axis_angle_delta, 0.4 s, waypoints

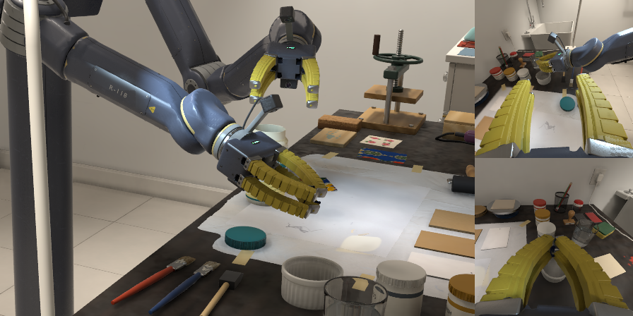R 965 -77 140, 93 18 -33, 19 -98 0, 0. L 750 65 246, 61 -73 -30, -77 -64 0, 77. Camera 1652 -874 515, -70 65 -29, 67 74 5

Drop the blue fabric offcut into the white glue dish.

right position: 1.7 -1.3 0.0; rotation: -0.12 0.72 -0.68 2.4
left position: 0.0 0.0 0.0; gripper: 7.7
